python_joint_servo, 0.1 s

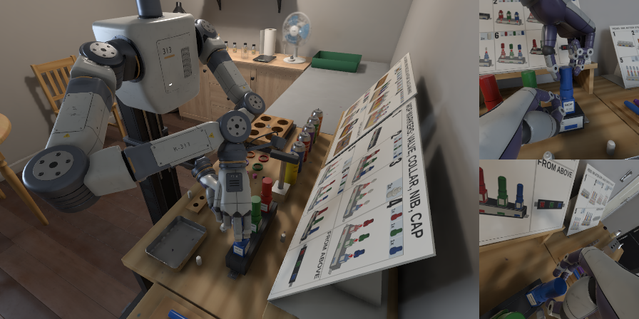R joints 59 53 -66 114 38 -110 108, 521 -317 147, 0 0 -100, 50 -87 0, 36, tips 15 21 124, 24 72 125, 6 72 125, -10 40 66, -22 39 60. L joints 49 -10 -99 85 -16 -74 125, 442 -285 72, 33 -58 -75, -94 -10 -33, 0, tips 33 -78 95, 29 -106 124, 5 -40 64, -9 -38 59, -22 -37 55. Torso joints 780. Base. Camera 684 -635 601, -37 71 -60, 89 46 -1
right.servo_j([1.033, 0.933, -1.153, 1.989, 0.661, -1.917, 1.883])
right.gripper.move(0.036)
right.move_thumb(0.015, 0.021, 0.124)
right.move_index(0.024, 0.072, 0.125)
right.move_middle(0.006, 0.072, 0.125)
right.move_ring(-0.010, 0.040, 0.066)
right.move_little(-0.022, 0.039, 0.060)
left.servo_j([0.864, -0.178, -1.719, 1.488, -0.284, -1.293, 2.184])
left.gripper.move(0.000)
left.move_thumb(0.033, -0.078, 0.095)
left.move_index(0.029, -0.106, 0.124)
left.move_middle(0.005, -0.040, 0.064)
left.move_ring(-0.009, -0.038, 0.059)
left.move_little(-0.022, -0.037, 0.055)
torso.move(0.780)
base.move(0.000, 0.000, 0.000)

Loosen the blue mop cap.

right.gripper.move(0.027)
right.move_thumb(0.015, 0.026, 0.124)
right.move_index(0.024, 0.068, 0.125)
right.move_middle(0.006, 0.068, 0.125)
right.move_ring(-0.010, 0.041, 0.065)
right.move_little(-0.021, 0.039, 0.059)
left.servo_j([0.839, -0.188, -1.691, 1.469, -0.302, -1.278, 2.156])
left.move_index(0.029, -0.111, 0.122)
left.move_middle(0.005, -0.041, 0.064)
left.move_ring(-0.010, -0.038, 0.058)
left.move_little(-0.022, -0.037, 0.054)
torso.move(0.779)
